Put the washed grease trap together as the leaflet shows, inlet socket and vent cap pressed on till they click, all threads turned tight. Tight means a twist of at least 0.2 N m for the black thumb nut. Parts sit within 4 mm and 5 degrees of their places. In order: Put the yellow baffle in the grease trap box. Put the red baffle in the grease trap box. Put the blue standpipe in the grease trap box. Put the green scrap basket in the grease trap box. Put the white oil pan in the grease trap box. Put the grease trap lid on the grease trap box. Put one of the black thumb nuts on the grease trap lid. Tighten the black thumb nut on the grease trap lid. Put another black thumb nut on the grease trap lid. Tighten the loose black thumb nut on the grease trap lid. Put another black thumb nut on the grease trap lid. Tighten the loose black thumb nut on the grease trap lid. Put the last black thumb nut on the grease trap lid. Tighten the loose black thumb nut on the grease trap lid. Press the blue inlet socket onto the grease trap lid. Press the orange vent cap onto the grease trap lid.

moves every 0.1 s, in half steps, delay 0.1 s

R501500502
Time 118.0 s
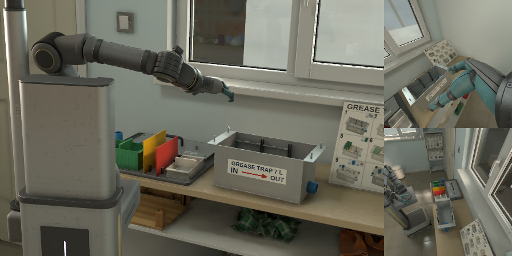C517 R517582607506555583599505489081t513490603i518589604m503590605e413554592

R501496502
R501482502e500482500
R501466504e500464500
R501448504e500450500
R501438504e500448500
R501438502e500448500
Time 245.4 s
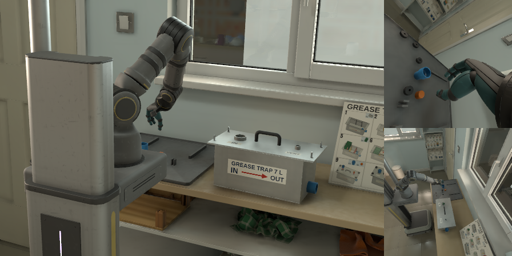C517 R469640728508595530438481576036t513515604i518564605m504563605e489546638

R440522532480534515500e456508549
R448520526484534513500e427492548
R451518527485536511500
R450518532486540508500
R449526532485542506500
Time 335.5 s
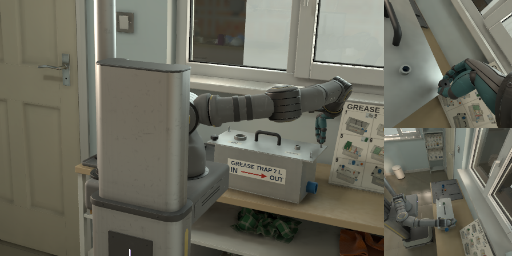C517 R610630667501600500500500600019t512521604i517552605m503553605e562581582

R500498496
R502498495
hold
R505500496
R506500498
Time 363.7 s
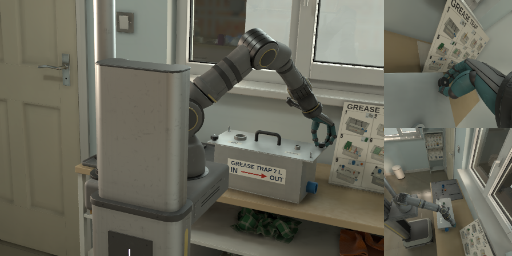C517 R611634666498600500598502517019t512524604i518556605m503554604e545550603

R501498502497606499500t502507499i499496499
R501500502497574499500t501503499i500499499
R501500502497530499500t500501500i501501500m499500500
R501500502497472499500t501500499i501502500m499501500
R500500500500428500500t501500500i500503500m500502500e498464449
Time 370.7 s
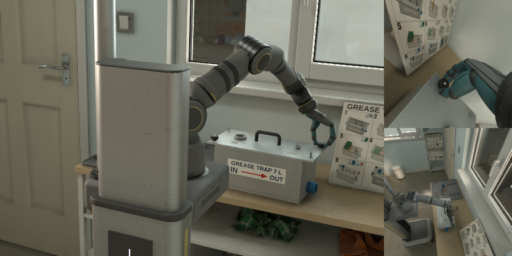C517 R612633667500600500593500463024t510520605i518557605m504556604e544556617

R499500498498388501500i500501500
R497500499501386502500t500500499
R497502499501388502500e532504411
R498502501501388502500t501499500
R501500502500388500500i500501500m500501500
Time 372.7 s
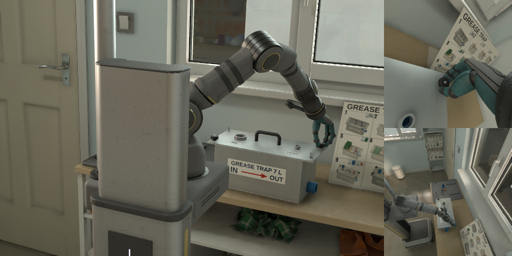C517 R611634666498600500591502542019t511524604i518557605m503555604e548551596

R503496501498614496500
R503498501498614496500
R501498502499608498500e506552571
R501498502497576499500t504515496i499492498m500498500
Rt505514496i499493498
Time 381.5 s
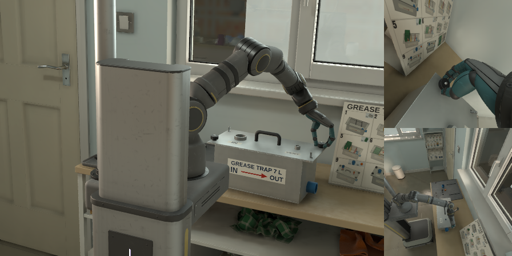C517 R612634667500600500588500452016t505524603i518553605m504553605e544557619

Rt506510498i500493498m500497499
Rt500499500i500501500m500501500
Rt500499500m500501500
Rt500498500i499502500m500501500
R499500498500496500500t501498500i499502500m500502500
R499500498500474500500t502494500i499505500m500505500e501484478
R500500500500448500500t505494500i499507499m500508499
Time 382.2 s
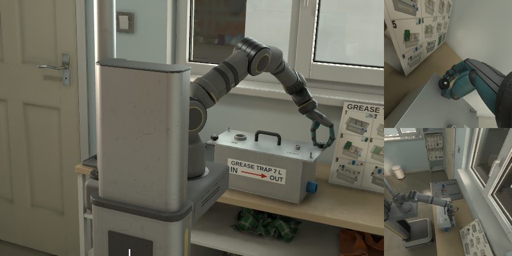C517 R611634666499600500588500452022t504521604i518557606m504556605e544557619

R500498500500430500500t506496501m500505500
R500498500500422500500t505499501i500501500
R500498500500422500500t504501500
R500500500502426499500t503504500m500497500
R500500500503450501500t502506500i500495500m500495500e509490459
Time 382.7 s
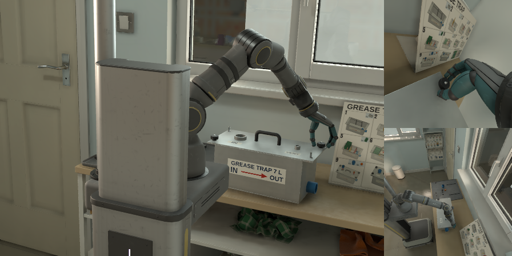C517 R611634666500600499600500499033t511516604i517562605m504562605e543550609

Ri500495500m500495500
Rt500504500i500495500m500495500
R500500500t500499500i500495500m500495500
R500500500500500500500i500499500m500495500
Rt500506499i500495499m500498499
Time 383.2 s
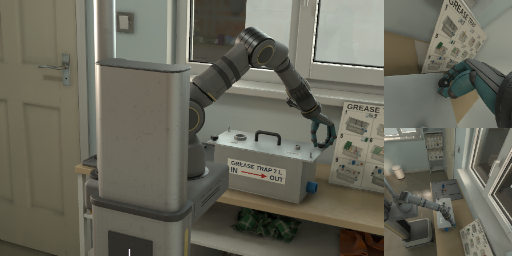C517 R611634666500600500598500521023t513520605i518557606m504555606e544549604

Rt502522494i500486496m500494497
Rt503528489i499482493m500492495
Ri499482493m500491496
R500498500500504500500t502527489i499481492m500490496
R502498499500518500500t502528489i499480492
R502498499500532500500
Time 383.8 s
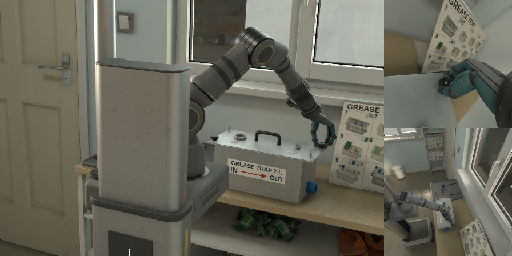C517 R611634667500600500598500520018t513523604i518555605m503553605e544549604

R499498498500542500500t503529488i499480492m501490496
R501498497498546501500t506533485i500478491m501489495
R500498496497548499500t508536482i500475489m501487494
R500498496497548499500
R499498498499548498500
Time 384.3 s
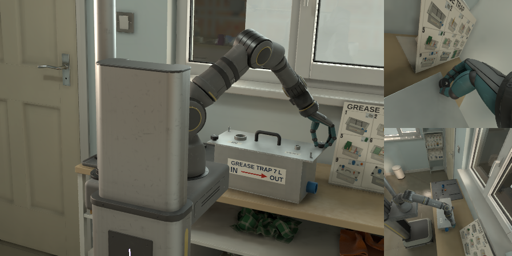C517 R611634667499600500599501488018t508523604i517554605m503553605e543551610

R500498500500546500500m501489495
R501498502500546500500t510532485i496478490m501491496
R500498500500544500500t512526490i496483493m501493497
R501498502500530500500t513529488i494482492m501492497
R501498502500516500500t514532485i492480491m501490496
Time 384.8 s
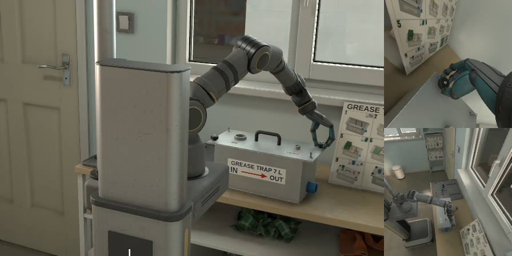C517 R611634666500600500589500455015t506525603i522552605m503552604e544556617

Rt516535482i496476489m500489495
Rt517535482
Ri494477488m500489495
Rt518535481
hold
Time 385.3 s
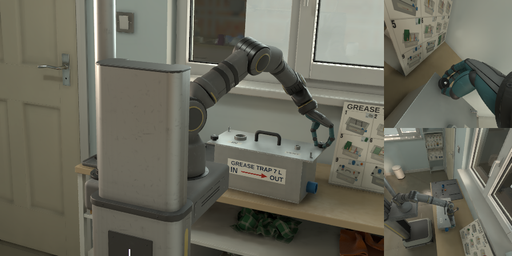C517 R611634666500600500588500452015t505525603i519553605m503552604e544557619

Rt519536481
hold
Rt520536480m501490496
R498498501
hold
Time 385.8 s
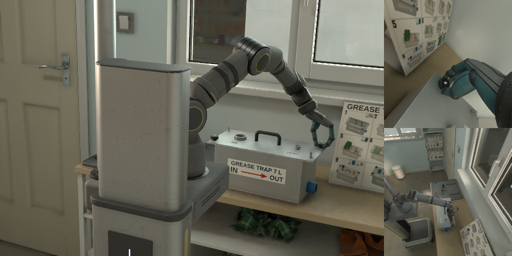C517 R611634666500600500588500452016t506524603i518554605m503552604e544557619

hold
Rt512520493i499486495m501495498
Rt499500500i500499500m500499500
Rt500499500i500501500m500501500
Rt500498500i499501500m500501500
Rt501498500i499502500m500502500
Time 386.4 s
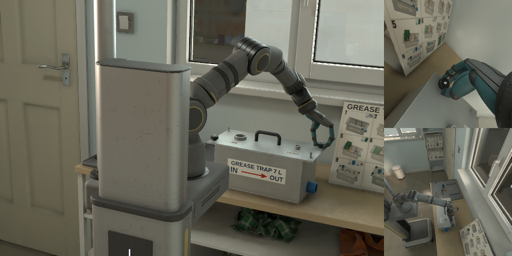C517 R611634666500600500588500452020t505523604i519556605m502554605e544557619

R500498500500496500500t501498500i500502500m500502500
R500498500500472500500t504493500i500507499m500508499e501484478
R500498500500448500500t505495501i499508500m501509500
R501498497500430500500t505497501i499504500m501505500
R499500498500424500500i499499500
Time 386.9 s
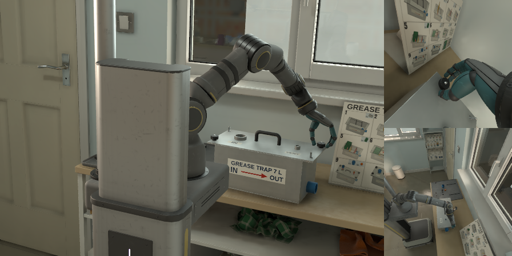C517 R611634667500600500595500470034t509517604i518564605m503562605e544554616

R499500498500422500500t502500500
R500500500501426502500t502504500m500498500e506480447
R500498500501448502500t501506500i500496500m500496500
Rt501505500i500496500m500496500
Rt500504500i500496500m500496500
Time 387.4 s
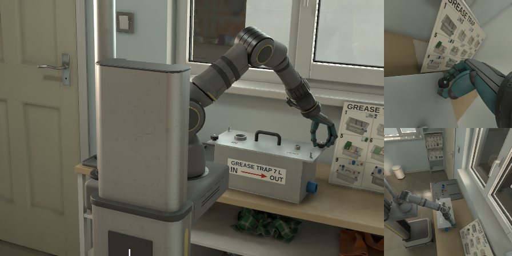C517 R611634666499600499598501521027t513521604i517560605m503560605e544549605

Rt500504500i500496500m500496500
Rt500499500i501500500m500496500
Ri500501500m500498500
R500500500500502500500t501514496i500491498m500497499
Rt503528490i499482495m500493497
R500500500i499483494m500492496
R502500499500504500500t503526490i499483494m501491497
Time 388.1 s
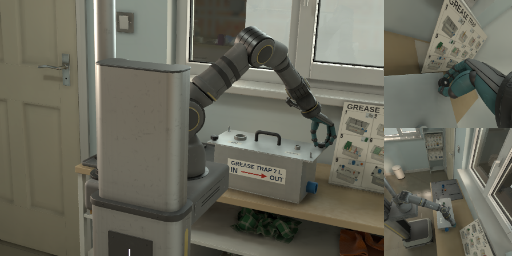C517 R611634666499600499598501521020t513524604i518557605m503555605e544548605

R502500499500516500500i499482494
R502500499500532500500t502526490
R500500500500542500500
R500500500500546500500t503528488m500491496
R501500497499546498500t506531486i499480493m500490496
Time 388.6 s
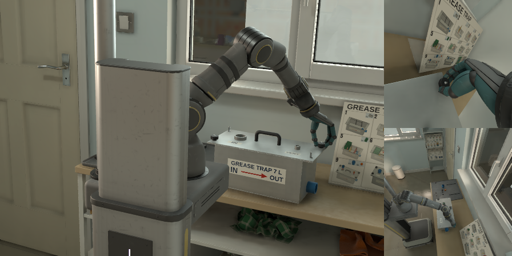C517 R611634667499600500600501506019t511524604i518556605m504555605e543549608

R501500497499546498500t508534484i499478491m500488495
R500500496499548498500t510535482i499477490m500487494e506522525
R500500496498548501500i498478490
R499500494498548501500t513535482
R498498496500544500500
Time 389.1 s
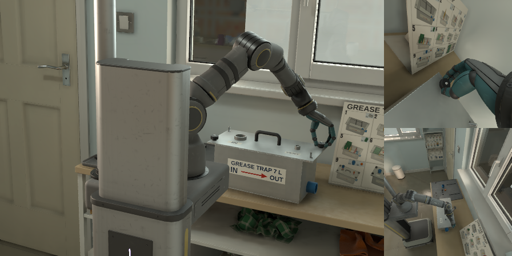C517 R611634667500600500596500471017t505525604i516555605m503555604e544553614

R499498498500532500500t515535482m501490496
R501498502
Ri503476490m501495498
hold
hold
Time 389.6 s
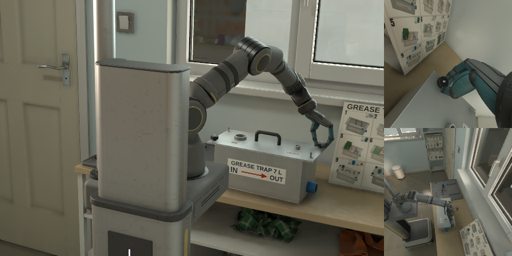C517 R611634665499600499587500451014t508526603i515555605m503550603e544557618

Rt507518494i501487496m500498500
Rt499500500i498500500m499500500
Rt499499500i498501500m500501500
Rt500499500i498501500m500502500
Rt501499500i499502500m500503500
Rt501498500i500503500m500503500
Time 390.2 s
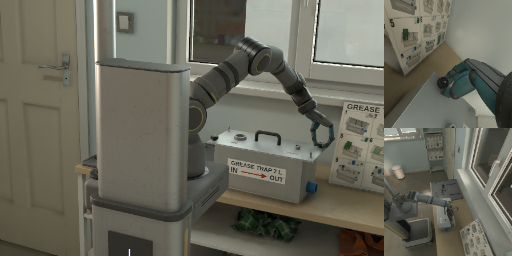C517 R611634666500600499587500451019t506523604i514557605m503552603e544557618

Rt504492500i501508500m500509501
Rt506491500i502506500m501511501
Rt505494500i502502500m501509501
Rt503498501i502499500m500503501
R500490500t501501501m500500501
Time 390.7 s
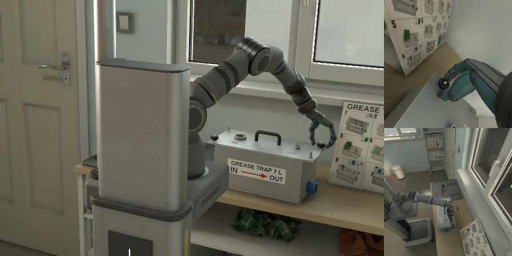C517 R611634666500600500587500451036t512515604i516564605m504563604e544557618

R500470500i501499500
R500450500
R500438500
R500446500
R501466502
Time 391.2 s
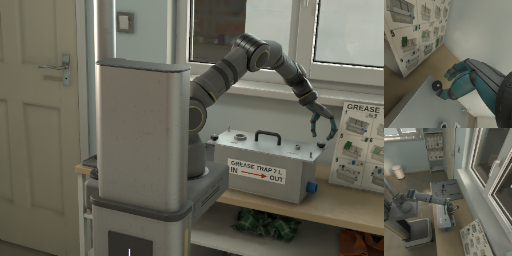C517 R611626666500600500588500452034t512516605i517563605m503563605e543554617

R500486500
hold
hold
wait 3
R503502501
hold
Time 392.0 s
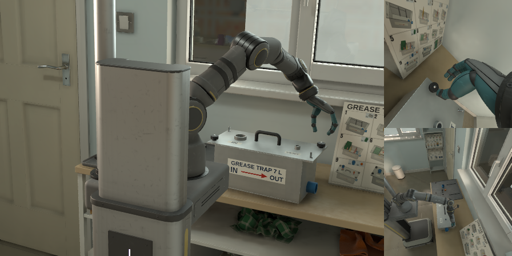C517 R611623666500600500587500452034t512516605i517563605m503563605e542553617

hold
hold
R500484500t500499500i500501500m500501500
R500466500
R500446500
R500436500
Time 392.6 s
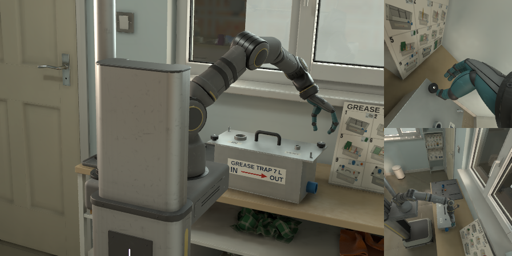C517 R611621667500600500587500452035t512515605i517563605m503563605e542552617

R500438500
R498448501
R500468500
R500484500
hold
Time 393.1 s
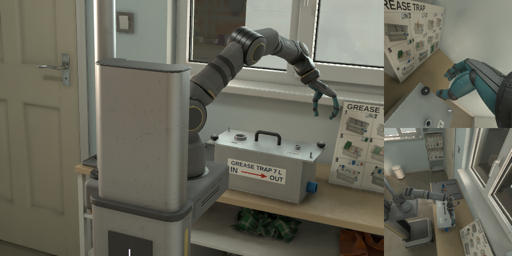C517 R611609666500600500587500452036t512515605i517563605m503564605e539550616

hold
hold
R498500501
R492504508501496502500
R476510530505488507500
R449520559510472513500
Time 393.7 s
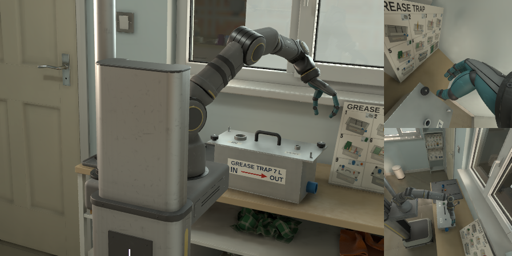C517 R611608667499600500588501452036t512515605i517563605m503564605e539549616

R414530593515456520500e477488512
R377538620520440526500e465482519
R340540640529430531500e453478522
R304534648536422533500e446472521
R276524647545420533500e437468516
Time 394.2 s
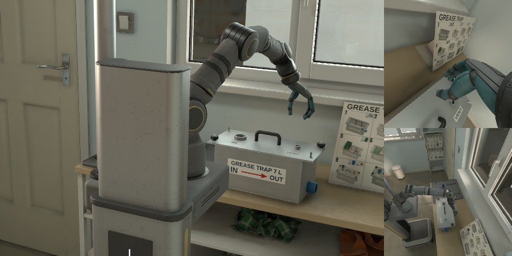C517 R590615688482598509597519486036t512515605i517564605m503564605e534547619

R259510639554422529500e431466512
R256494621560428523500e426466505
R266478599565440514500e423466498
R293464575568458506500e424466489
R329456549568476495500e427466481
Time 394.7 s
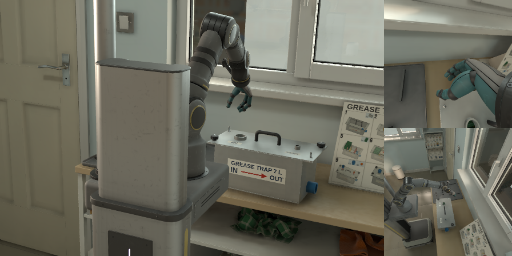C517 R538617719455585527582528550036t512515605i517564605m503564605e518540622

R374454521563494484500e432468472
R417460494553510475500e438470467
R458470468539524468500e447476462
R492482445526534463500e455478460
R518492425513540460500
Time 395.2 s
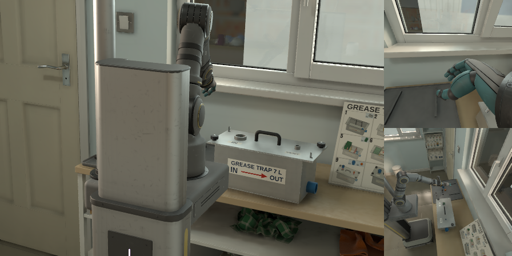C517 R510607725464572559580492560036t512515605i517564605m503564605e503533616

R532500412502542460500
R537506408493542464500
R536510411489538470500
R531510424487530475500
R522508445490520482500
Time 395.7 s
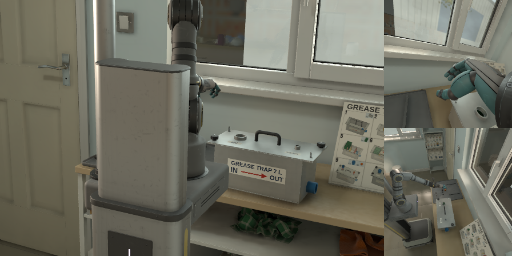C517 R517607707504575566588465534036t512515605i517564605m503564605e497529608

R515504468493512490500
hold
hold
hold
hold
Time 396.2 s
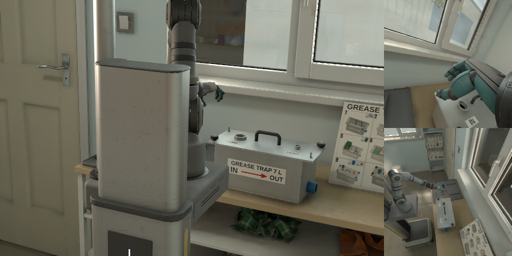C517 R520608699517577561587460527036t512515605i517564605m503564605e496529606

hold
hold
R503500501
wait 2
R503518501
R503538501e492510532
R503562501
R501572502
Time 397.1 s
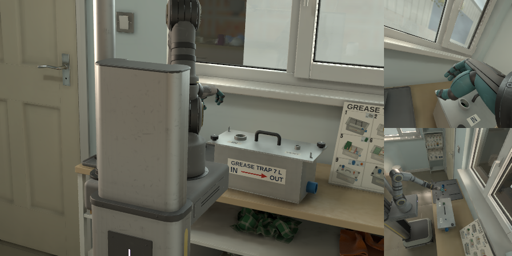C517 R520613699517577561587460527036t512515605i517564605m503564605e496529608

R502572499
R502560499
R502538499
hold
hold
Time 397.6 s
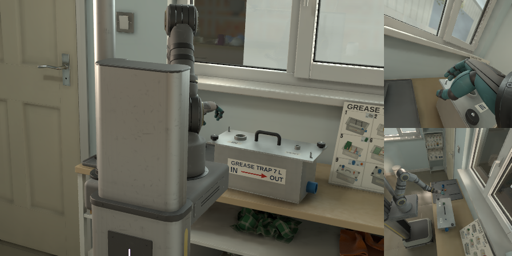C517 R520626699517577561587460527036t512515605i517564605m503564605e495534620

hold
B500501500
B500509499
B500524498
B501540498
B501550497
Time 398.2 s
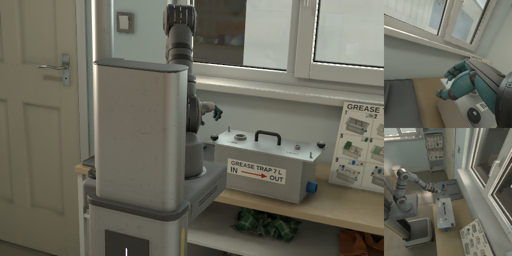C517 R518626700517577561588460527036t512515605i517564605m503564605e491535622

B501554497
B500551497
B500541497
B500526498
hold
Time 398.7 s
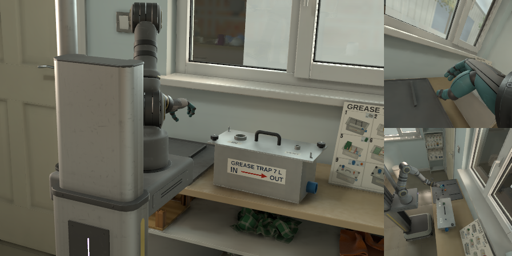C517 R495626711518577561588459526036t512515605i517564605m503564605e469535633

hold
hold
hold
hold
hold
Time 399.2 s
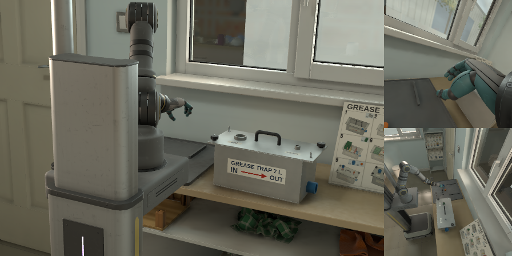C517 R493626712518577561588460526036t512515605i517564605m503564605e466535634

hold
R480506504497492499500
R458512508494484501500
R436520513492472501500
R428522516492464506500
R426524520493458510500
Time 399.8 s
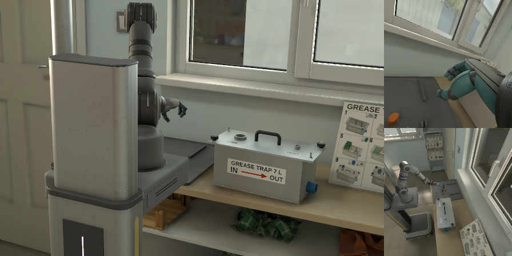C517 R487627713513579560585461534036t512515605i517564605m503564605e465535634

R426522522497456512500
R434520523503456512500
R438520523507454510500
R444518522510454507500
R448518521512454501500
